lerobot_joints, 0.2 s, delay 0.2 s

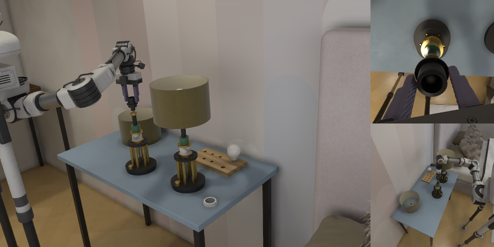R joints 75 100 -74 105 104 -102 -163, 675 -169 348, 1 0 -100, 28 -96 0, 46. Torso joints 670. Base. Camera -263 -1458 802, 65 67 -35, 69 -72 -8
{"j1.pos": 75.2, "j2.pos": 100.0, "j3.pos": -73.6, "j4.pos": 105.5, "j5.pos": 104.1, "j6.pos": -102.5, "j7.pos": -162.8, "grip.pos": 42, "t1.pos": 670.0, "forward.pos": 0.0, "left.pos": 0.0, "turn_left.pos": 0.0}

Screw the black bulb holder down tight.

{"j1.pos": 75.2, "j2.pos": 100.0, "j3.pos": -73.6, "j4.pos": 105.5, "j5.pos": 104.1, "j6.pos": -102.5, "j7.pos": -162.5, "grip.pos": 31, "t1.pos": 670.0, "forward.pos": 0.1, "left.pos": -0.2, "turn_left.pos": 0.0}
